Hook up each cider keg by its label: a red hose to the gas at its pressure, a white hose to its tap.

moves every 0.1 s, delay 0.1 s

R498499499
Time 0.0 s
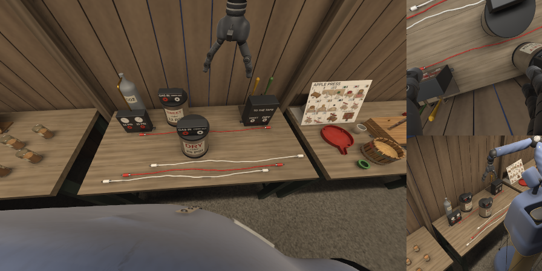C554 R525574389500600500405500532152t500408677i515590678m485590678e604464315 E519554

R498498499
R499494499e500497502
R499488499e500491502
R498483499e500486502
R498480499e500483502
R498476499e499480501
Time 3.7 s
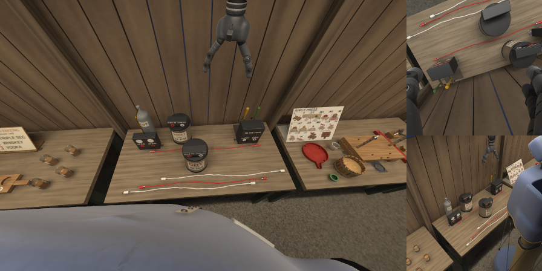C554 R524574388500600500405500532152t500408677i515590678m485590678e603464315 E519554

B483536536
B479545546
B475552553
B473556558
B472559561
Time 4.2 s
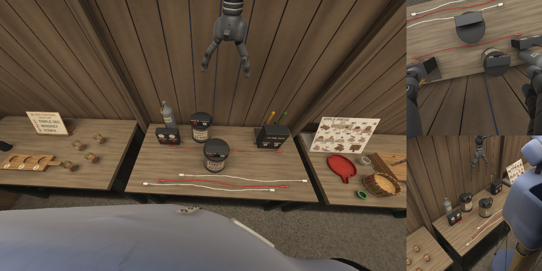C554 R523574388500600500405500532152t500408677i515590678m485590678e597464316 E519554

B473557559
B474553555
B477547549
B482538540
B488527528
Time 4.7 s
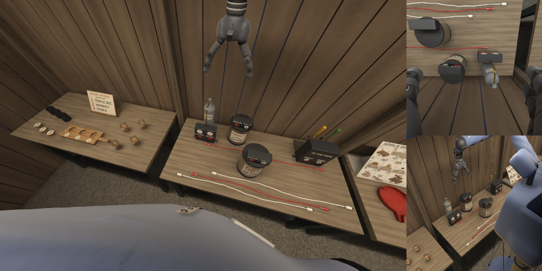C554 R525574388500600500405500532152t500408677i515590678m485590678e605464314 E519554

B493516516
hold
hold
hold
hold
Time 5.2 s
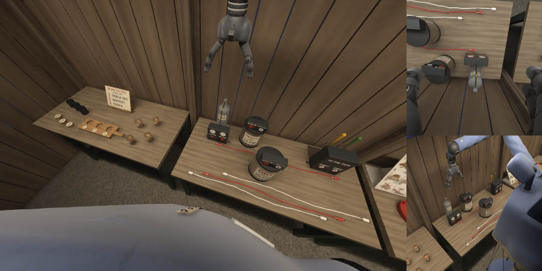C554 R526574389500600500405500532152t500408677i515590678m485590678e606464314 E519554

hold
hold
hold
hold
hold
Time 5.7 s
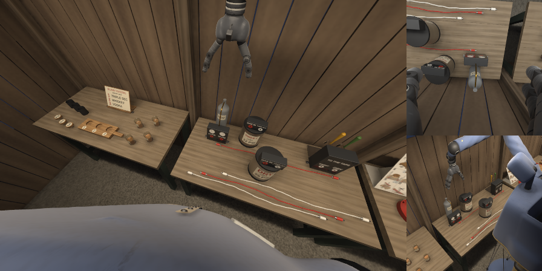C554 R524574388500600500405500532152t500408677i515590678m485590678e605464314 E519554

hold
E498500
E482502
E453505
E418508
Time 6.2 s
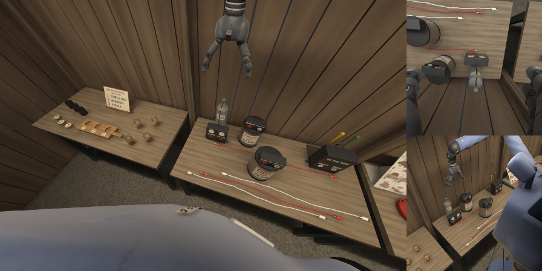C555 R519574389500600500404500528152t500408677i515590678m485590678e601464318 E517554

E389511
E374512
E377512
E398510
E433507
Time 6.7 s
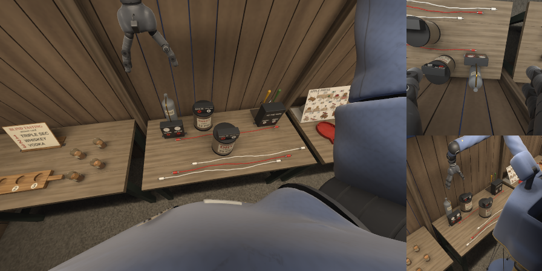C557 R438573378500600500403500477152t500408677i515590678m485590678e545463357 E487557

hold
hold
hold
hold
hold
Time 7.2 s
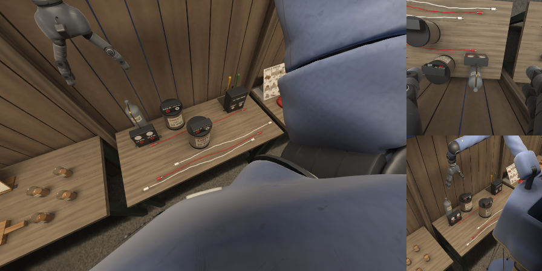C559 R406572360500600500410500455152t500408677i515590678m485590678e514463364 E474558

hold
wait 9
R508505499500502500500t500502500i500498500m500498500
R518513500500504500500t500511500i500489500m500489500
R532523503500507500500t500512500i500488500m500488500
R542530505501510500500t500511499i500489499m500489499e533517522
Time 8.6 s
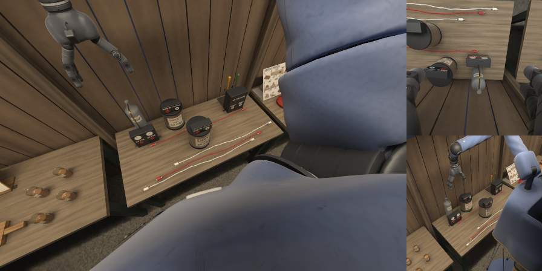C559 R411576361500600500409500459146t500415677i515583679m485583679e518464367 E474558

R549536506501511500500t500508499i500490499m500490499e538520523
R551538505500512500500t500506500i500489500m500489500e540523523
R551538505500512500500t500506500i500488500m500488500e541525521
R551538505500512499500t500506500i500487500m500487500e541525520
R550538505500512499500t500507500i500488500m500488500e541526518
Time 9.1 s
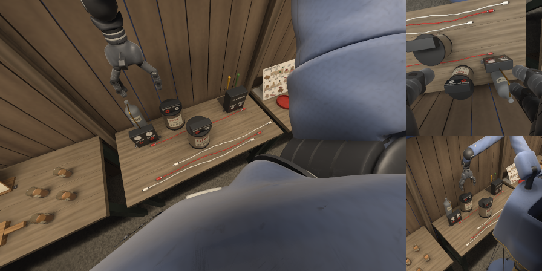C559 R439598365499600501402500481113t500428677i515564678m485564678e542477380 E474558

R551538506500512499500t500508500i500488500m500488500e543527516
R551538506500511500500t500508500i500488500m500488500e543528513
R551537506501511500500t500509500i500488498m500488498e544528512
R552538505501512499500t500509500i500488492m500488492e543528510
R551538505500512499500t500510500i500488487m500488487e543528507
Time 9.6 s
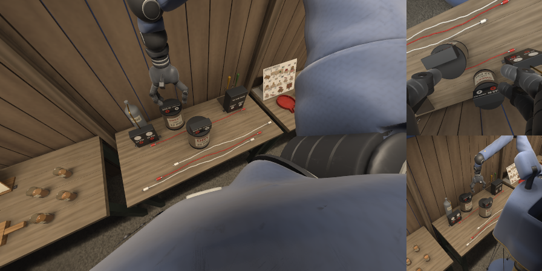C559 R464617369500600502400500501086t500439677i515548677m485548677e560488385 E474558

R550538505500512500500t500510500i500488485m500488485
R550537506501512500500t500510498i500489489m500489489
R552538506501512499500t500512490i500489494m500489494e548532501
R551538505500511499500t500512486i500491498m500491498e547531498
R551538505500512499500t500512485i500495500m500495500e549532495
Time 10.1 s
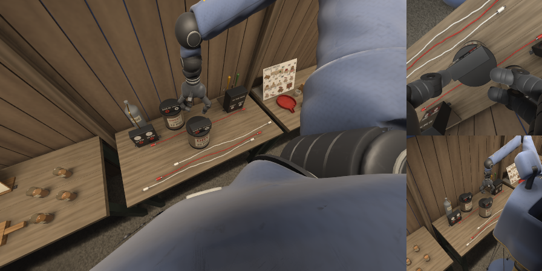C559 R491638373500600502403500522050t500456671i515529660m485529660e584504388 E474558

R551538506501512499500t500511490i500496500m500496500e551532492
R552538506501512500500t500508495i500498500m500498500e550534488
R551537505501511500500t500507499e551532485
R551538506501512499500t500505500e551532483
R551538506501512499500t500499500e549532480
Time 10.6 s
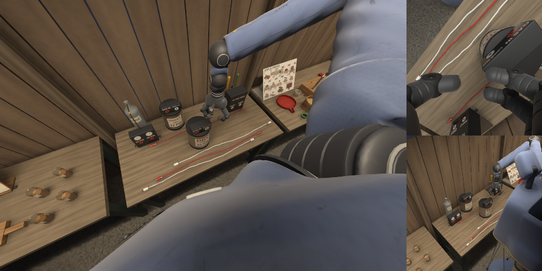C559 R521662378501600502411500545030t500472659i515524660m485524660e614523381 E474558

R551537507501511499500t500503500e548531477
R550537506501511500500e547528474
R550538506501512500500e543527473
R551538506501512499500e541527472
R551537506501511499500e537525472
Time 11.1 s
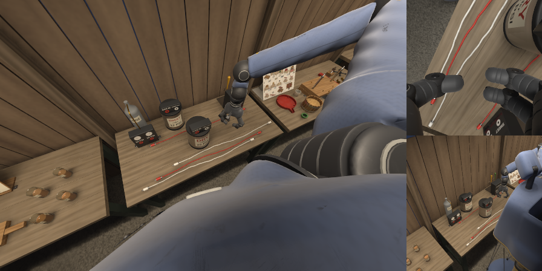C559 R546680382502600502421500561027t500474659i515524660m485524660e633535372 E474558

R552538506500512500500e536524470
R551538507501512500500e532522472
R551537506501512500500e528520474
R551536506501511500500e525516476
R550537506501511500500e521515478
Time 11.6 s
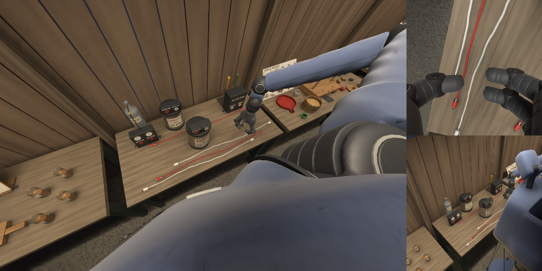C559 R576704386502600501437501578027t500474659i515524660m485524660e652548355 E474558

R548535506501511499500
R545533506501510499500
R534524504501508500500
R523515502501505500500e509509489
R511506500501503500500e505508493
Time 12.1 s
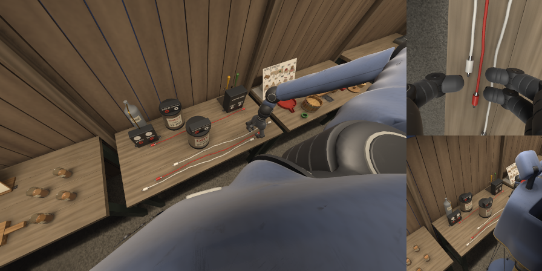C559 R596719389503600501450501587027t500474659i515524660m485524660e658554348 E474558

R503501499
hold
hold
hold
hold
R499497498
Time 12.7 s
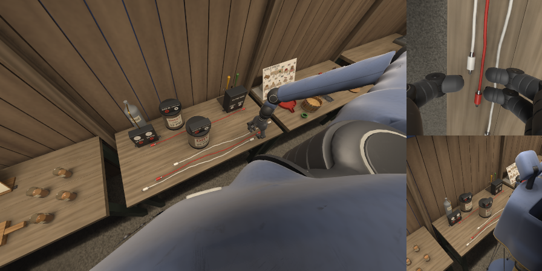C559 R597720389503600501452500587027t500474659i515524660m485524660e658554347 E474558

hold
R499497498
hold
hold
Rt500500505i500492503m500492503
Rt500513505i500489504m500489504
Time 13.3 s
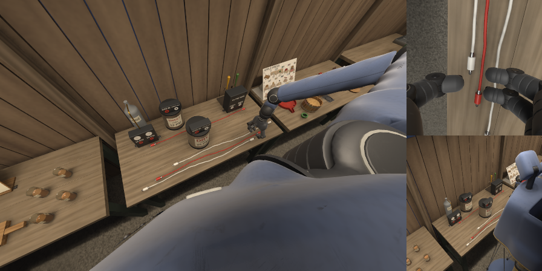C559 R597719389503600501451500587026t500474660i515523661m485523661e659554347 E474558

Ri500489504m500489504
Rt500511503i500490504m500490504
Ri500496504m500496504
Rt500500503i500500505m500500505
Rt500499503i500504506m500504506
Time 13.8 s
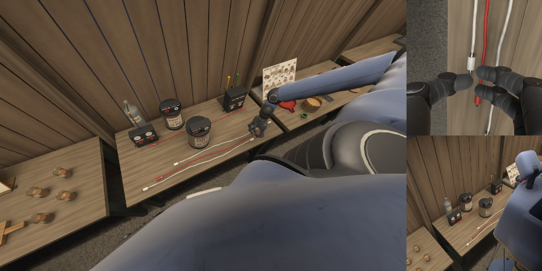C559 R597719389503600501451500587003t500487666i515512668m485512668e659554347 E474558

Rt500498503i500505506m500505506
Ri500506506m500506506
Rt500499502i500507506m500507506
Rt500497503
Rt500491506
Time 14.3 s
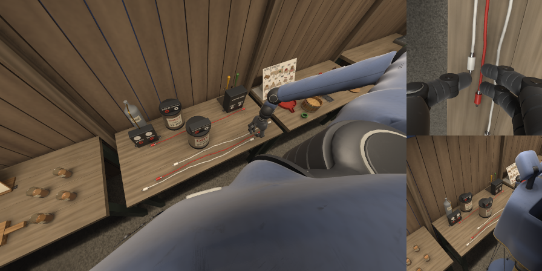C559 R597719389503600501451500587013t500485670i515521677m485521677e659554347 E474558

R499500498t500492506
R499506495
R499514492e496509504
R499525490500499501500
R499533488
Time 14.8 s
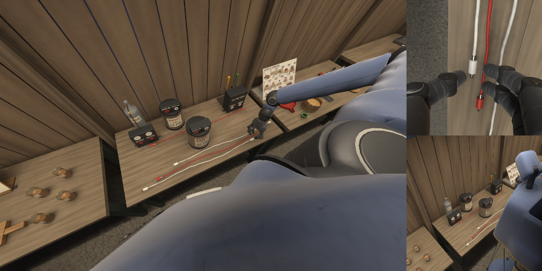C559 R597726387503600501451501587024t500476676i515522678m485522678e657557349 E474558

R498529493
R499522497e492516507
R500515497e498515500
R503510494e500509499
R503504493e503505496
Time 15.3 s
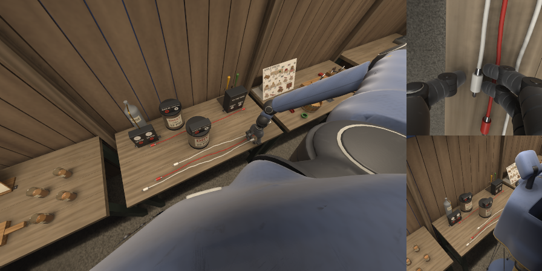C559 R597738384502600501451500587024t500476676i515522678m485522678e653564353 E474558

R505501490e505505493
R506501487i500500501e506504492
R506501488t500498501e506505492
R504501492t500497501e503503496
Ri500498500
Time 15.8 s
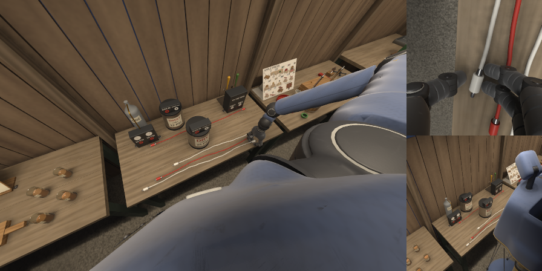C559 R599738381501600502451499587025t500476677i515524679m485522678e657565348 E474558

Rt500497501i500496500
hold
Rt500501500i500512500m500512500
Ri500522502m500521502
Ri500524502m500521501
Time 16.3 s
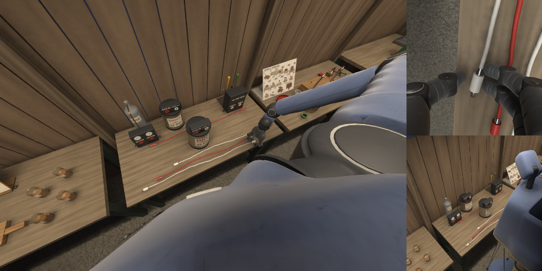C559 R599738381502600501451500587027t500477676i515526678m485527678e657565348 E474558

Rt500498500i500528502m500524501
Ri500528501m500525500
Rt500499500i500528500m500526499
Ri500528498m500524497
Ri500528497m500509498
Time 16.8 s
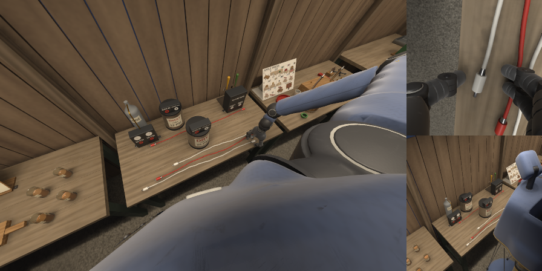C559 R599738381501600502451499587064t500476676i515559679m485565678e657565348 E474558

Ri500522495m500495499
Rt500500501i500497500m500489501
Ri500484502m500490501
Rt500501502i500481503
Ri500487501m500496500
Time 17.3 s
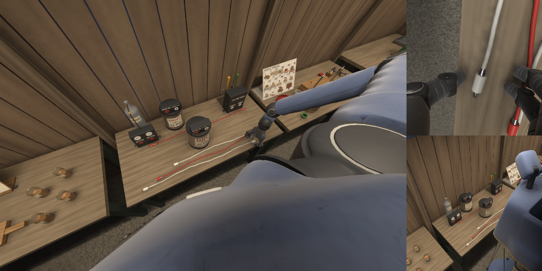C559 R600738381502600501451500587063t500476677i515564678m485558678e657565349 E474558

Rt500488499i500497500m500497500
R499502499501502500500t500486491i500492500m500489500
R499502500501504499500t500488483i500488500m500488497
R500501500501505498500t500496484i500488498m500488495e498507501
R501502499500505498500t500503489i500488495m500488487
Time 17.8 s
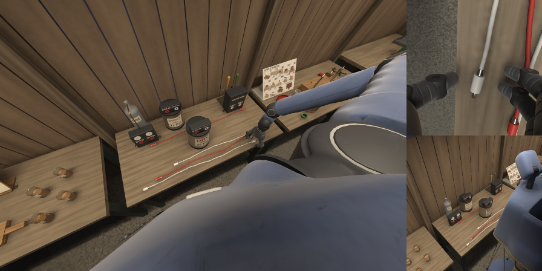C559 R599738381502600502454499589063t500465666i515554678m485547677e657565348 E474558

R501504499500504498500i500488491m500488484
R499505500500504498500i500484485m500489488
R498504500500504498500i500487487m500490494
R499503500500503498500i500489491m500491498
R499503499t500501500i500491497m500494499
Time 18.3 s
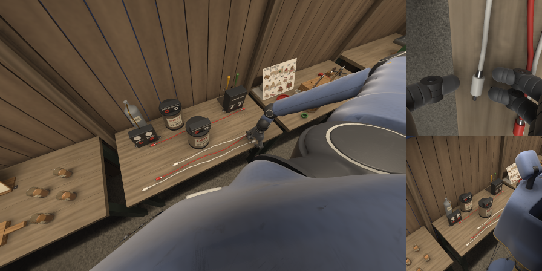C559 R599741381505600502461500592039t500469658i515532661m485528660e655568350 E474558

R499504498t500503501i500494500m500496500e498507501
R500504498t500505501i500495500m500498500e500509498
R501504499t500503499i500494499m500495499e501506498
R500504499t500510494i500487495m500488495
R500505499t500517490i500482493m500482492
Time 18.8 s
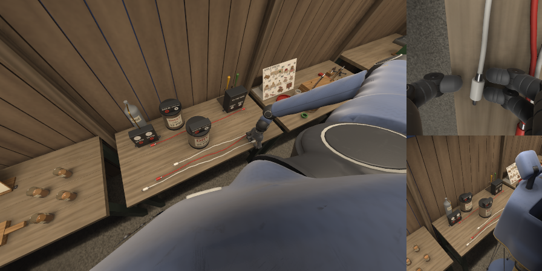C559 R599743381505600502461500592025t500474657i515521658m485521659e655570350 E474558

Rt500516492i500486494m500486493
Rt500495505i500510506m500509504
Rt500492506i500513507m500513505
Rt500490507i500515508m500514506
R500502499t500491506i500514507m500511505
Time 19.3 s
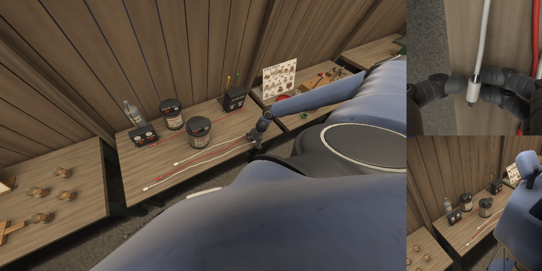C559 R599743382505600502461500592021t500477657i515520657m485522659e655570350 E474558

Rt500492505i500513506m500509504
Rt500499504i500507505m500505503
R500504499t500505502i500499503m500497501
R500503499t500505501i500497502m500496501
R500503500i500496501m500495500
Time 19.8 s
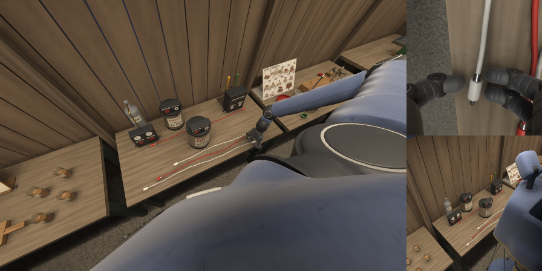C559 R599743382505600502461500592022t500479659i515522659m485524660e655570350 E474558

Rt500503500i500496501m500495500
Ri500496501m500495500
Ri500496501m500495500
Rt500502500i500497501m500495500
Rt500498500i500497501m500501500
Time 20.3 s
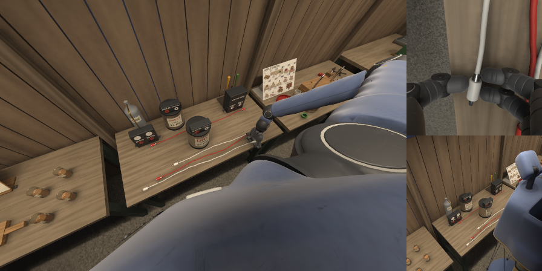C559 R599743382505600502461500592014t500481658i515518659m485518660e655570350 E474558

Ri500497501m500501500
Rt500504498i500497499m500496498
Rt500513493i500492496m500488494
Rt500521488i500486493m500482491
Rt500521487i500484492m500482490
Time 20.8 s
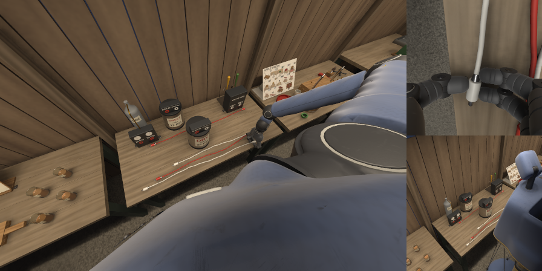C559 R599743382505600502461500592010t500483656i515515657m485516659e655570350 E474558

Rt500520488i500484493m500482491
Rm500481491
hold
hold
R500491498
R500481499500498500500
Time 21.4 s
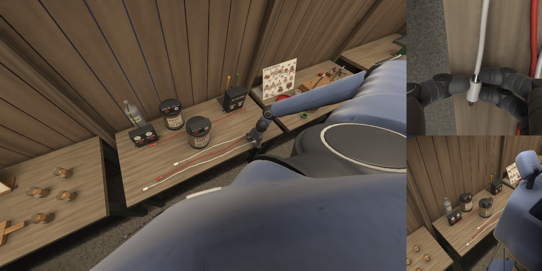C559 R599743382506600502461500592009t500484657i515515658m485516659e655570350 E474558

R497469505500495500500t500521487i500483492m500480490
R494464511500490500500
R490472520500482500500
R487484528500475500500
R486492533499472500500
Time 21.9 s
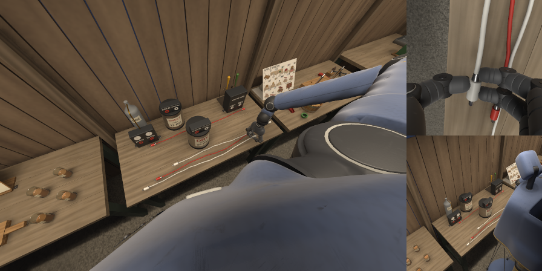C559 R595729390504600504439500579009t500484657i515514659m485516660e657565348 E474558

R486495534499472500500e483502520
R485495535500472500500e482500521
R485494535501471500500
R485494533501472500500
R485495533500472500500
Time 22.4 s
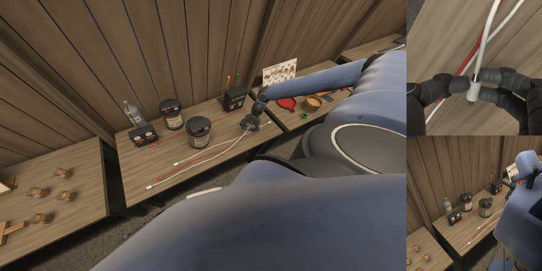C559 R588727408502600504408500539009t500484657i515514659m485516660e649566356 E474558

R485495534500471500500
R485495534500472500500
R486495533500472500500e477500521
R484495534501472500500e474499523
R484497535501472499500
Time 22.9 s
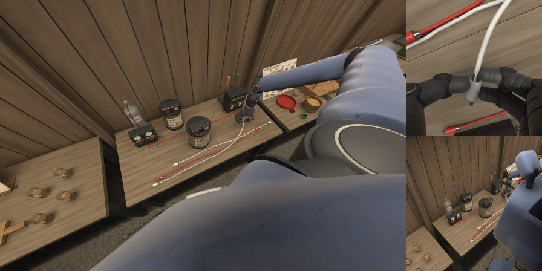C559 R580726426500600504401500487009t500484657i515514659m485516660e638566367 E474558

R484501535500474499500
R482508537500478500500
R481514539500484500500
R484513531501490500500
R489508520501494500500e474510515
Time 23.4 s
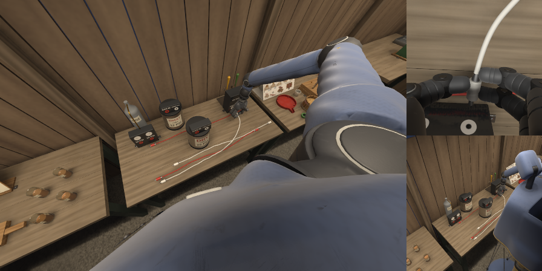C559 R572731444499600503411500455009t500484657i515514659m485515660e624569376 E474558

R495503508e485505508
R497499501501499500500
hold
hold
hold
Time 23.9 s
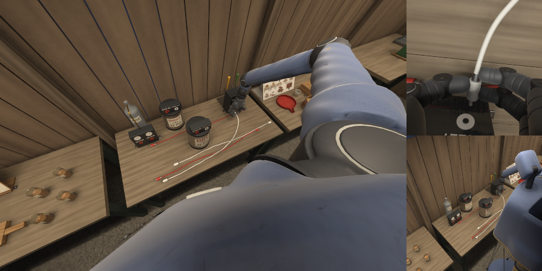C559 R570732448498600504413500451009t500484657i515514659m485515660e618571380 E474558

R500497503501498500500
R500495507501496500500
R500494509501496500500
R499495508
R498496507501499500500
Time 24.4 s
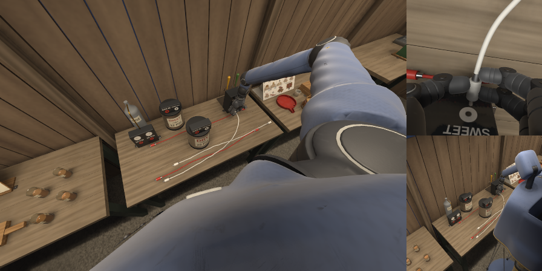C559 R570731452498600505415501447009t500484657i515514659m485515660e617570380 E474558

R496497507
R496498506500499500500
R496498505
R496498505
R496497507
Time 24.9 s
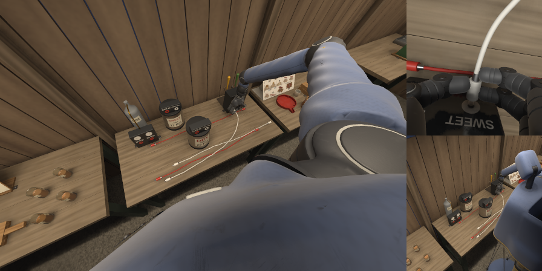C559 R569731455498600504415501447009t500484657i515515659m485516660e615571382 E474558

R491497515
R488497522
R490497517i500482490m500479488
R494496507
R496497505
